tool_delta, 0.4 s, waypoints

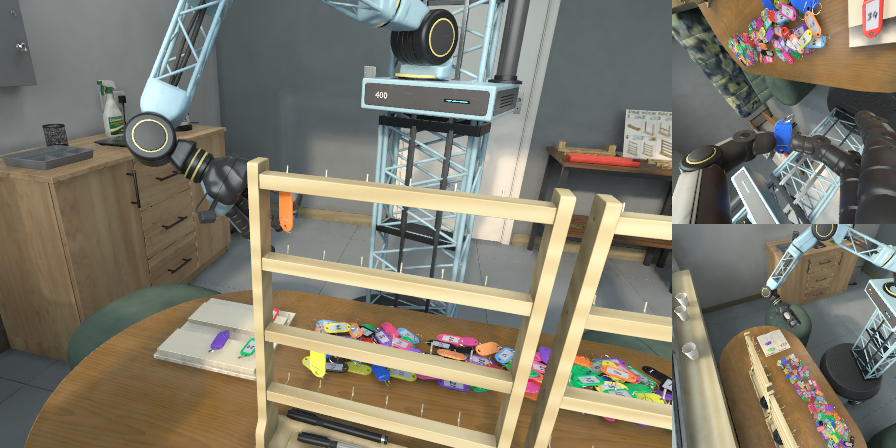R -75 284 741, 86 50 10, -47 70 53, 15, tips 0 -21 158, 30 100 174, 0 17 160, -30 101 173. Camera 1227, 1 37 93, 100 -4 0

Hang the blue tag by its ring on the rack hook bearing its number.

R450458522552467507486t500503498i500500500m500495497r500500500
